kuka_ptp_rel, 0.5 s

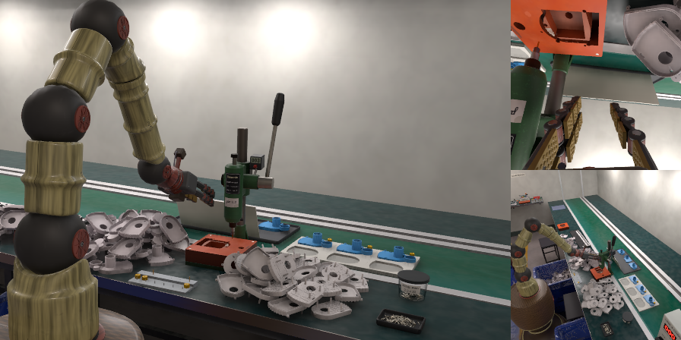R joints -10 7 26 115 14 -32 164, 705 88 176, 88 3 -47, -10 99 -12, 44. Torso joints 70. Base. Camera -725 -763 596, 89 42 -20, 43 -90 3

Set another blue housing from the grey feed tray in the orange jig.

PTP_REL {A1 1.34, A2 14.02, A3 -8.49, A4 -19.99, A5 3.81, A6 24.66, A7 -4.77}
